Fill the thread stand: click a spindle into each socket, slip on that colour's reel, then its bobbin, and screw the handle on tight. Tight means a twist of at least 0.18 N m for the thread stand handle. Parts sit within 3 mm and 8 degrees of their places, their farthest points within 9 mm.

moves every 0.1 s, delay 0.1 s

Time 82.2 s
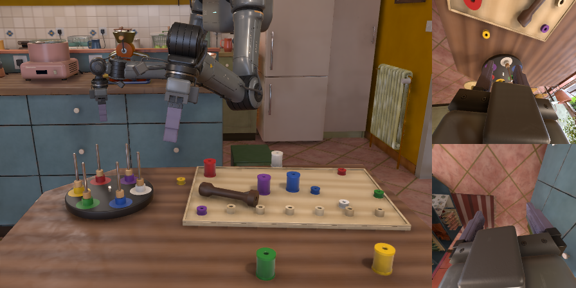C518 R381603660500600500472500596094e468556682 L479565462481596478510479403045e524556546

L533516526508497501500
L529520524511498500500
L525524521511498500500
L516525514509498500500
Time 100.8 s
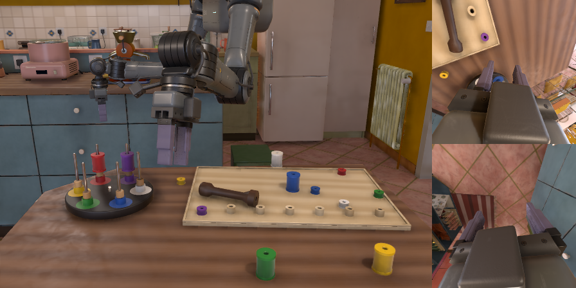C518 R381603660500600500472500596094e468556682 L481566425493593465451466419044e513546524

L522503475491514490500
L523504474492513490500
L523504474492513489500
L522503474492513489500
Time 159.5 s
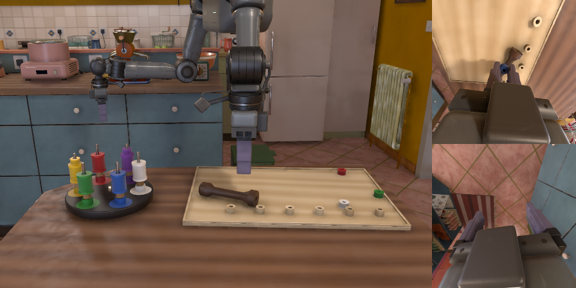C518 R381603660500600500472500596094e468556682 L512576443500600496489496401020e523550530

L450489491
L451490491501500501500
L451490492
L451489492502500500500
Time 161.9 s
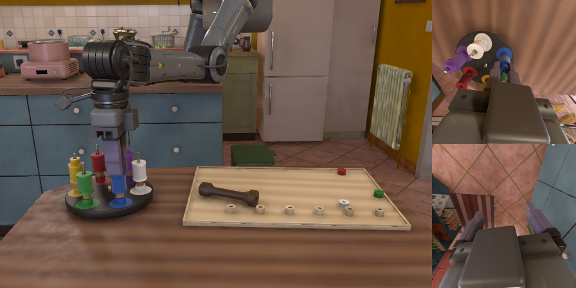C518 R381603660500600500472500596094e468556682 L451572433500600500490500401020e494529512

L500500500500500500515
hold
hold
hold
hold
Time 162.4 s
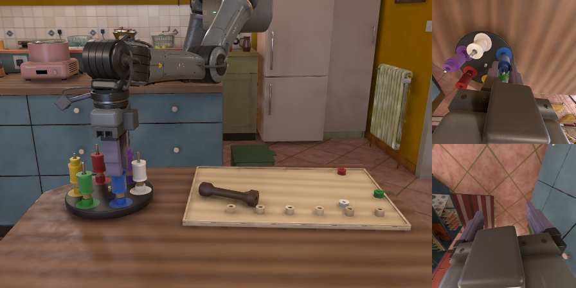C518 R381603660500600500472500596094e468556682 L451572433500600500490500401033e494529512

hold
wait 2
L500489500
L503478500
L518477500500498500500
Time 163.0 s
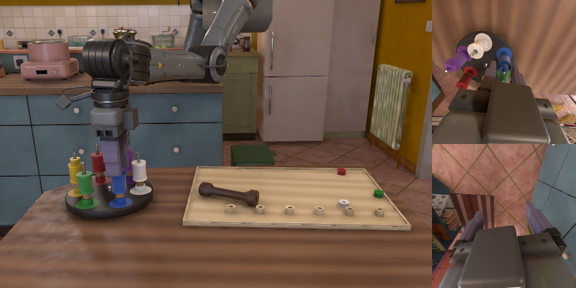C518 R381603660500600500472500596094e468556682 L451570434500600500490500401035e494529512

L535483501500495500500
L545493501500490500500
L547501500499486501500
L545505500498485501500e524517510
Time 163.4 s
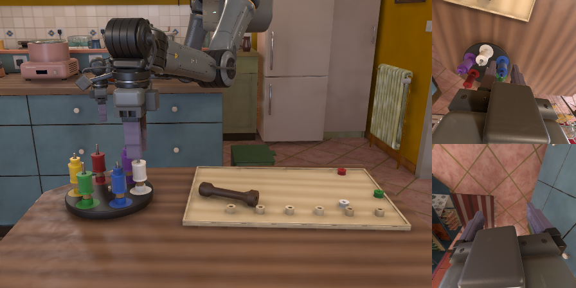C518 R381603660500600500472500596094e468556682 L464563433500600499498499400035e502533512

L543507500498485501500
L544508500498484500500
L545508500499483500500
L546507500500483500500
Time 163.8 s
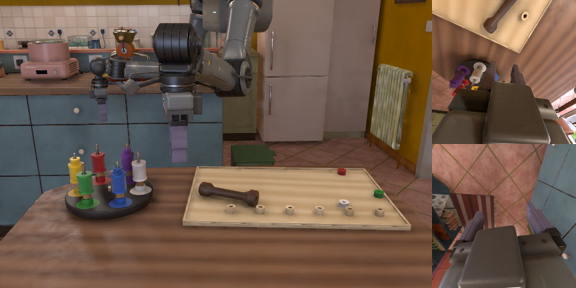C518 R381603660500600500472500596094e468556682 L484566433499600496522496403035e512540516

L547507500500483500500
L548507500500482500500
L547508501501482500500
L545507501501483500500
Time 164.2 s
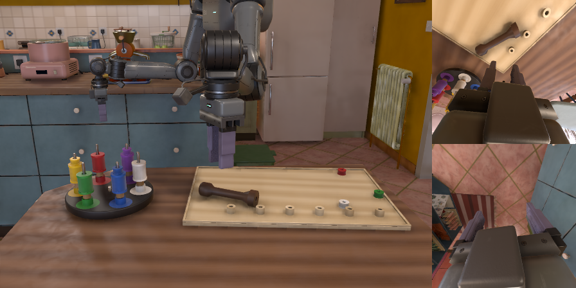C518 R381603660500600500472500596094e468556682 L505569433499600495547496412035e523543519

L544507501502484500500
L543507501502485500500
L543506501503485500500
L545507501502483499500
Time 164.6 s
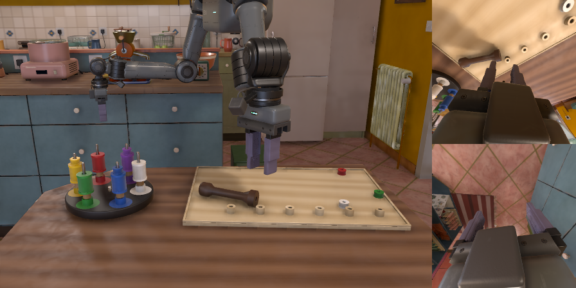C518 R381603660500600500472500596094e468556682 L525572433499600498568499427035e531543519

L546507501501482499500
L548508501500482500500
L549510501500483500500
L548514501500485500500
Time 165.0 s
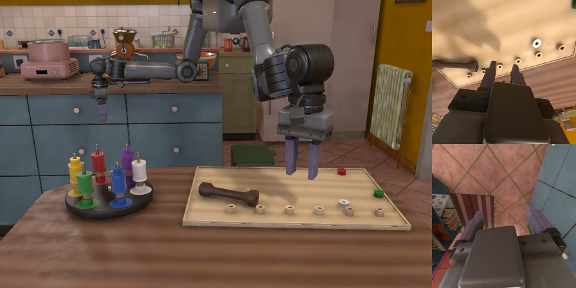C518 R381603660500600500472500596094e468556682 L546575433500600500585500447035e538542519

L544517500500488499500
L530519500500493499500
L516519500
L506513501
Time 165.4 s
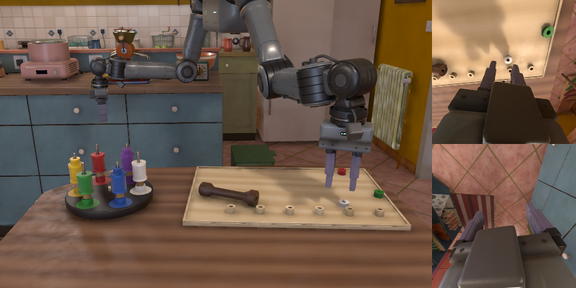C518 R381603660500600500472500596094e468556682 L565584434500600500593500464035e542540518

hold
hold
hold
hold
L500505500
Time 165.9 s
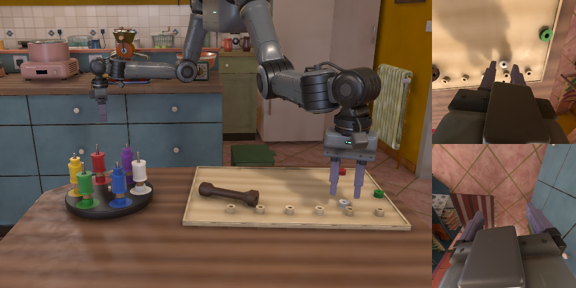C518 R381603660500600500472500596094e468556682 L566586434500600500593500464035e542540518

L500510499
L499513500
L500513500500499500480
L500509500
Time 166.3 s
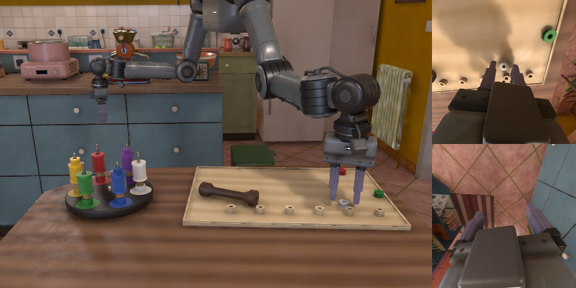C518 R381603660500600500472500596094e468556682 L565589434500600500593500464035e540541518

L500504500
hold
L500501500
hold
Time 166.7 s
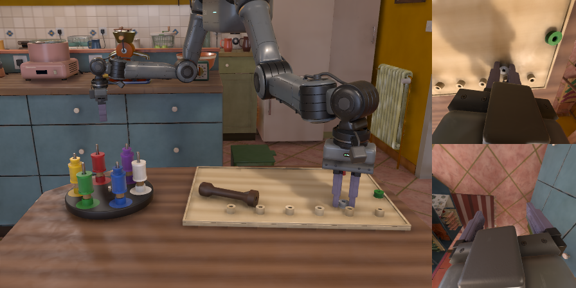C518 R381603660500600500472500596094e468556682 L565592434500600500593500464019e540541518

hold
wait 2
L497489500500501500500
L492478501500502500500
L478474502500505500500
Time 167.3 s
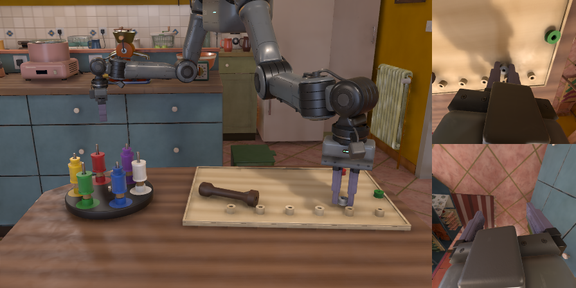C518 R381603660500600500472500596094e468556682 L564587434500600500593500463019e541541518

L462475505500510500500e495508509
L452481507500514500500e490510510
L449487507501517501500
L448490506501519501500
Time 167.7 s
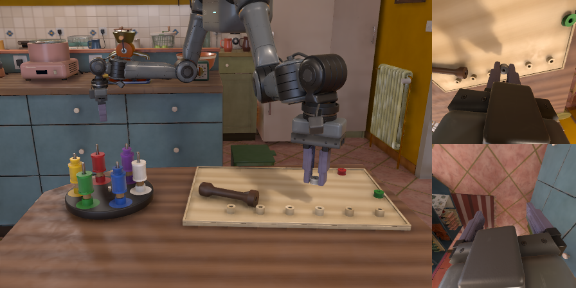C518 R381603660500600500472500596094e468556682 L547579436501600500586499448019e539544522

L448490505500519500500
L447491507500518501500
L447491507500518501500
L448491506500519500500
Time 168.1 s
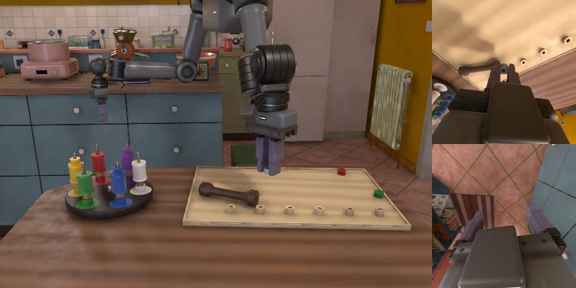C518 R381603660500600500472500596094e468556682 L521574440500600500565500424019e531546524

L448491506500519500500e473503502
L449491506500518501500e462504505
L450492506499517501500e465501505
L452492506498517501500e475498502
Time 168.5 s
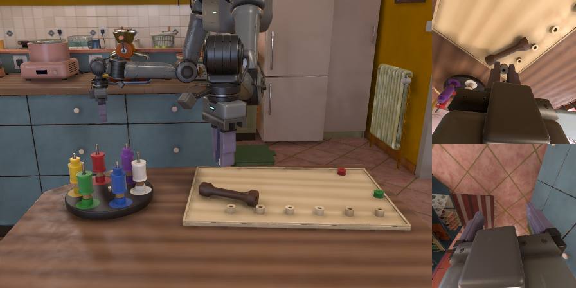C518 R381603660500600500472500596094e468556682 L498570443500600499541499409019e518547526

L453492505499517501500e475497501
L452492505499517501500e472496500
L450492506499517500500e475494499
L450492507500515500500
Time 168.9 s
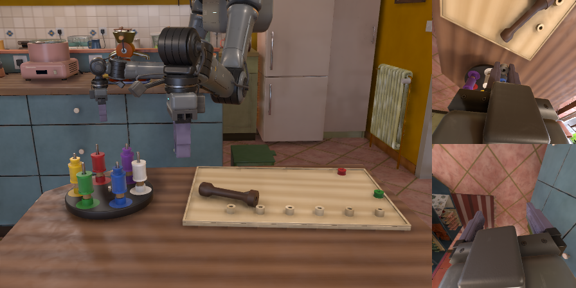C518 R381603660500600500472500596094e468556682 L480567445499600497518497402019e509546526

L452492506501512500500
L461495505501508500500
L473498504501503500500
L487501502501501500500
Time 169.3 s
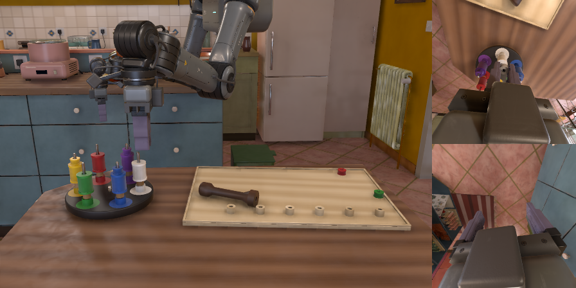C518 R381603660500600500472500596094e468556682 L459564448500600499503499400019e499541524

hold
L501500500
hold
hold
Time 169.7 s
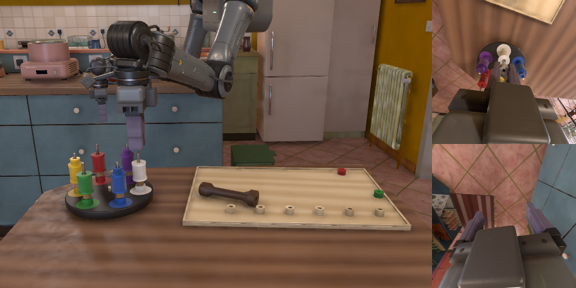C518 R381603660500600500472500596094e468556682 L459564448500600499502499400019e499541523

L500504500501499500500
L500507500
L500509500501500499500
L500510500
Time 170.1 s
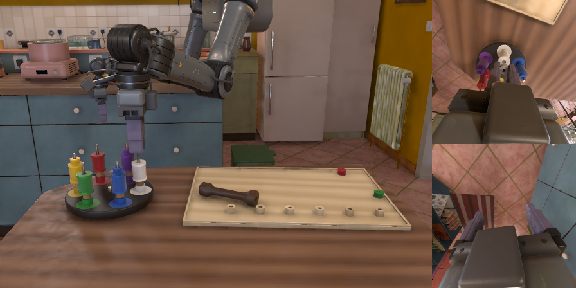C518 R381603660500600500472500596094e468556682 L459567448500600500503500400019e499541524

L500512500500500500500
L500513500
L501508500
hold
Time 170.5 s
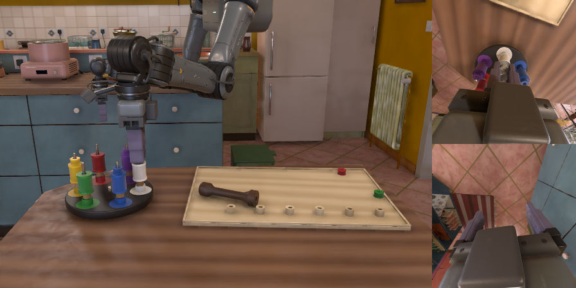C518 R381603660500600500472500596094e468556682 L459572448500600501503501400019e500542524

L500500500
hold
L500500500500500500516
hold
L500499499
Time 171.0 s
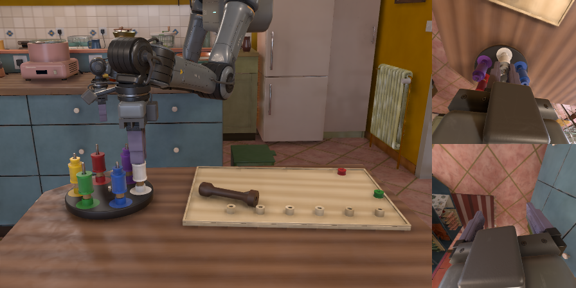C518 R381603660500600500472500596094e468556682 L459572448500600500503500400019e500542524

hold
hold
hold
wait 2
L500488500
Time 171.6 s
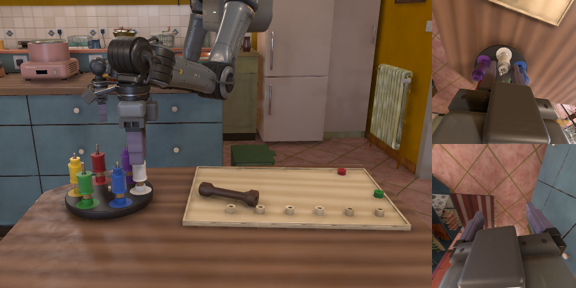C518 R381603660500600500472500596094e468556682 L459572448500600500503500400035e500542524

L502478501
L514478502495498502500
L528484505491496505500
L535493508491494505500
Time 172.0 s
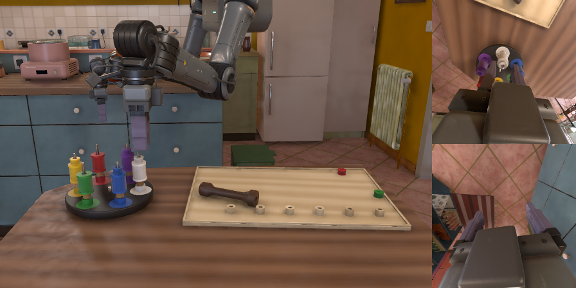C518 R380603659500600500472500596094e468556682 L463563448498600495505495400035e501543525

L533499507491492504500e518518523
L528502504492491504500
L526503504493490504500
L527504505494489503500
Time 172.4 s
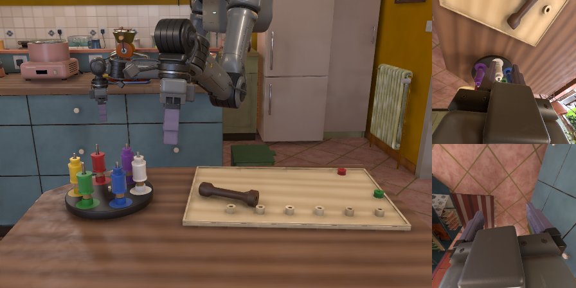C518 R381603660500600500472500596094e468556682 L477563451492598482518483403035e509551535

L529505506495489502500
L534505507497487502500
L537505509499486502500
L539506509499485502500
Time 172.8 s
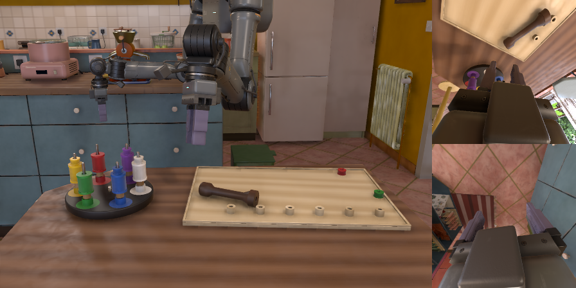C518 R381603660500600500472500596094e468556682 L493565454492596473539478411035e519556545

L539506510499485502500
L540506510500485502500e512504517
L539506509501485501500e510503515
L539506509501485501500
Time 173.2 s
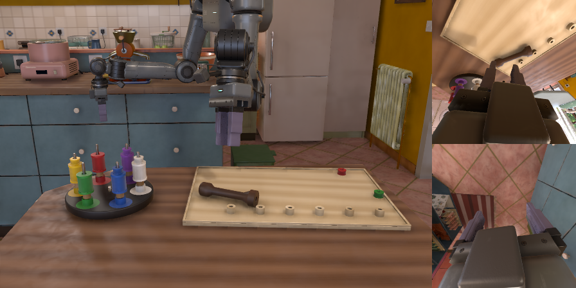C518 R381603660500600500472500596094e468556682 L511568458496596472559480422035e525558553

L539506510501485501500
L539507510501485501500
L538506510501485501500
L538505510502486501500
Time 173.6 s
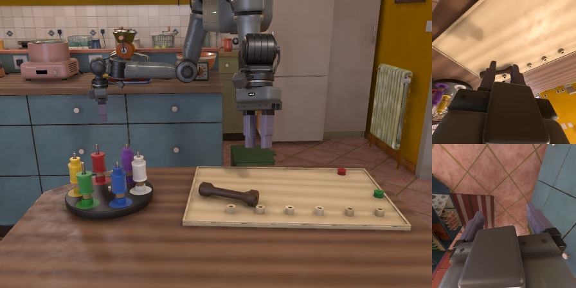C518 R381603660500600500472500596094e468556682 L528570463500596473576482438035e529559558

L537505510502486501500
L537506510502486501500
L537506510502486501500
L537506510503486501500
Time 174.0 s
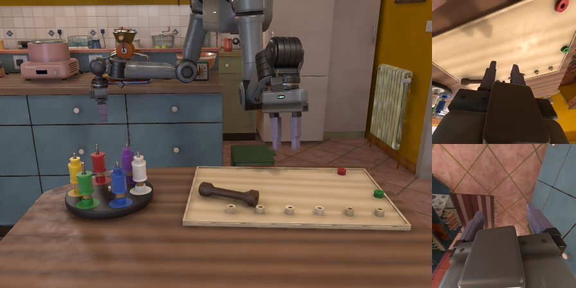C518 R381603660500600500472500596094e468556682 L545573467504597476588485455035e533559561

L537506510503486501500
L537505510503486501500e506499500
L536506510503486501500
L532507509504487502500
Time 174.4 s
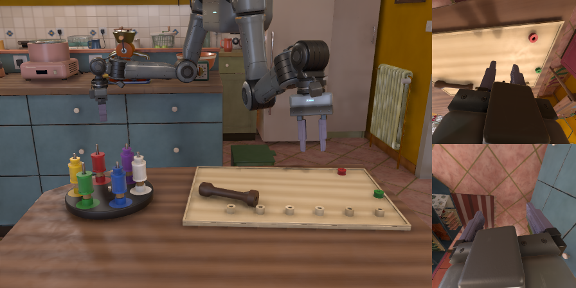C518 R381603660500600500472500596094e468556682 L561576471506598482596489475035e536558561

L529507509506489503500
L529510509508492504500
L529514510509493504500
L522518508508495504500
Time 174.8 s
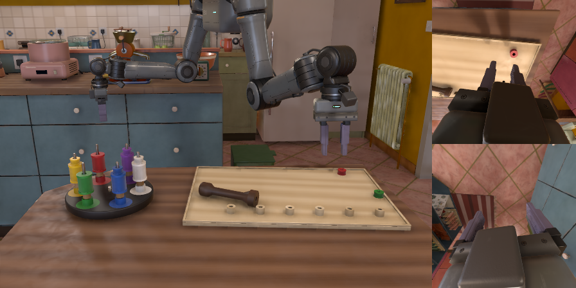C518 R381603660500600500472500596094e468556682 L574580475502600494599497488035e540557556

L513519506507498503500
L505511503
L502503501501500500500
hold
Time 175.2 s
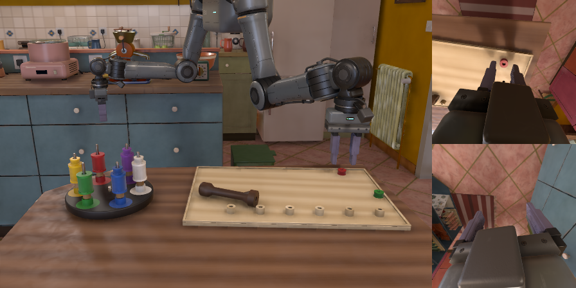C518 R381603660500600500472500596094e468556682 L578585477499600500599501490035e541557554

hold
L499505499
L499511500
L499513500
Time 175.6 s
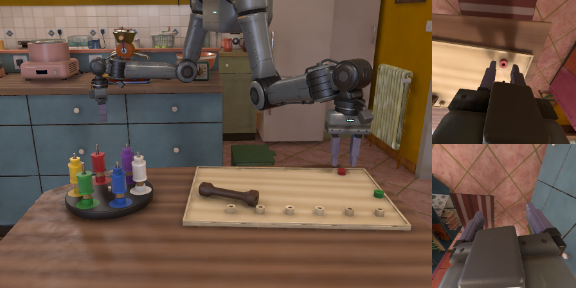C518 R381603660500600500472500596094e468556682 L578587477500600500599500490035e541557555

L500513500500500500480
L500509500
L500505500
hold
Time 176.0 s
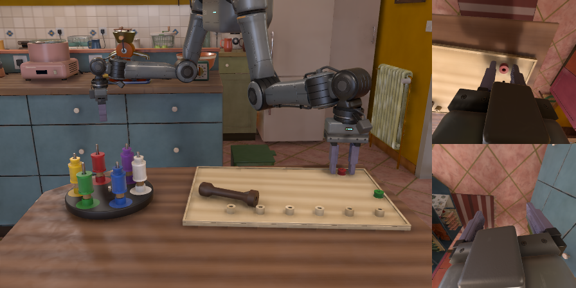C518 R381603660500600500472500596094e468556682 L578592477500600500599500490026e539557555

hold
hold
hold
hold
L498489499
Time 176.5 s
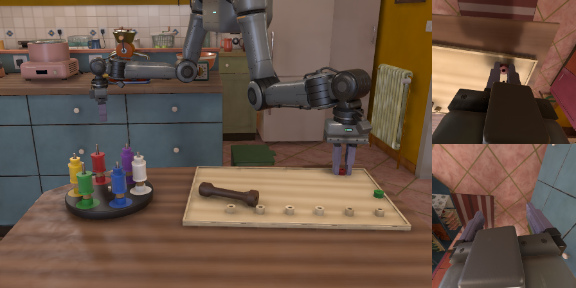C518 R381603660500600500472500596094e468556682 L578592477500600500599500490019e539557555

L493478499499501499500
L479474496497504498500
L465477495495507498500e491503508
L458483494495510498500e487504509
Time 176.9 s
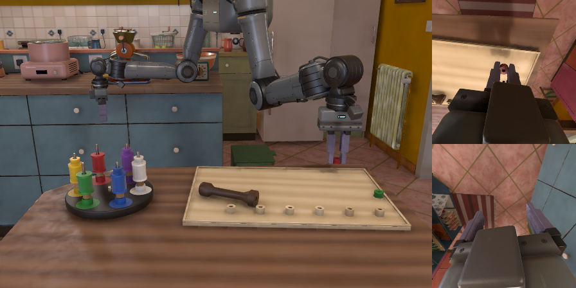C518 R381603660500600500472500596094e468556682 L569582475502600496599497484019e539557558

L458489494496512498500
L460492494496513499500
L460493494496514499500
L459494494496514499500
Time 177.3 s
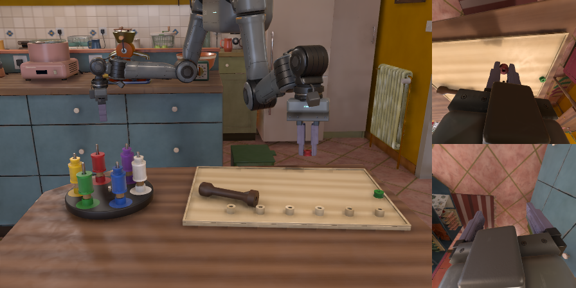C518 R381603660500600500472500596094e468556682 L553578473503599489594493468019e536558560

L460495494497514499500
L460494494497514500500
L460493494497514500500
L459493494497515500500
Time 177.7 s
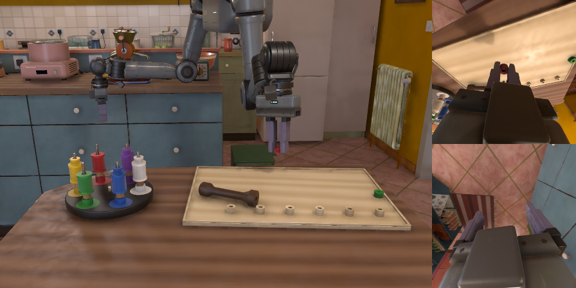C518 R381603660500600500472500596094e468556682 L532575471502599483584489446019e532559562

L459494494497515500500
L459494494497514500500e488500496
L458494495497514500500e487500494
L457493495498515500500e488500492
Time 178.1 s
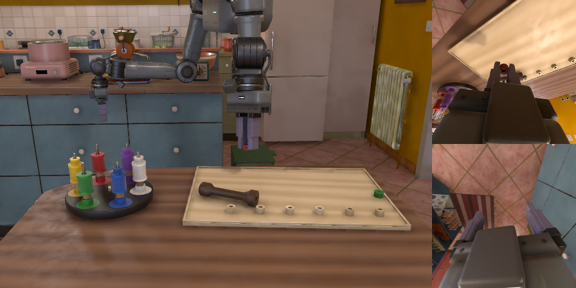C518 R381603660500600500472500596094e468556682 L514572468498598479569486429019e528559560

L457493495498515500500e488499490
L457493494499515500500e487498489
L457494494499515500500e485497487
L456494495499515499500e484497486
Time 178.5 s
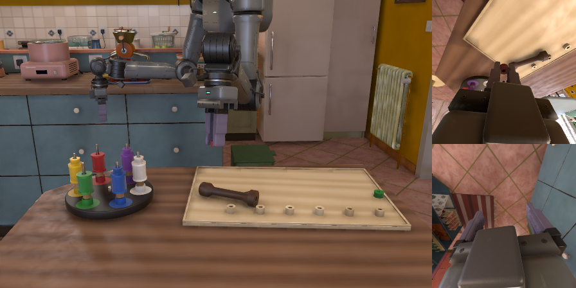C518 R381603660500600500472500596094e468556682 L495569466493597478551484415019e522558555

L456494495499516499500
L456493495500515499500
L456493495501515499500
L456493495501515499500
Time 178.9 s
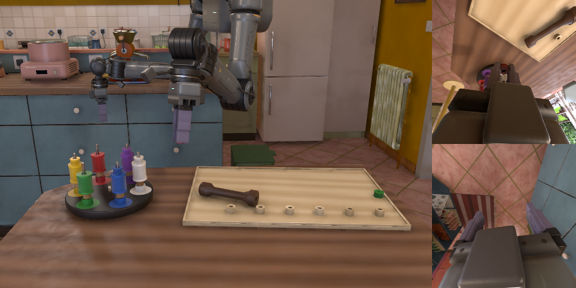C518 R381603660500600500472500596094e468556682 L475566464491597480529483406019e514556547

L457493496501515499500
L458494496501515498500
L459494496502514497500
L460494496503513497500
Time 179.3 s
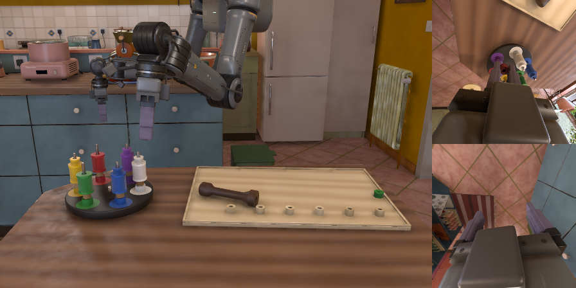C518 R381603660500600500472500596094e468556682 L458564463490598483509484402019e507553541

L461494497504512497500
L461496498507509495500
L463499498508507494500
L471503497507504495500
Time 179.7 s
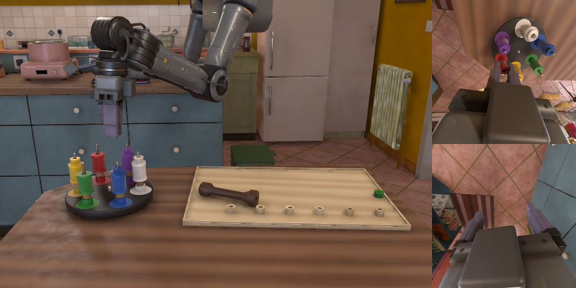C518 R381603660500600500472500596094e468556682 L439562461496600495491495401019e492542530

L480507499506502496500
L490505500
hold
hold
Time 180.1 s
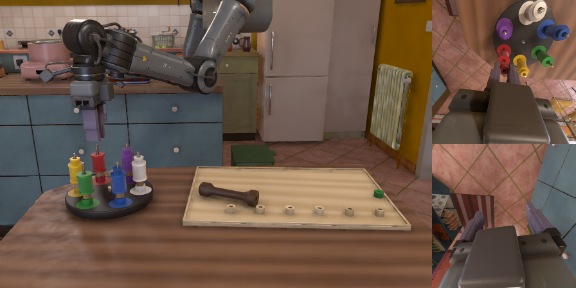C518 R381603660500600500472500596094e468556682 L433564461500600500489500401019e488538527

L500505501
L500510501
L500512500
L500511500
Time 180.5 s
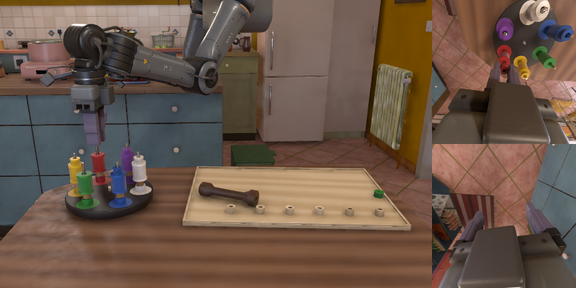C518 R381603660500600500472500596094e468556682 L433566461500600500489500401019e488539527

L500512500
L500513500
L500509500
hold
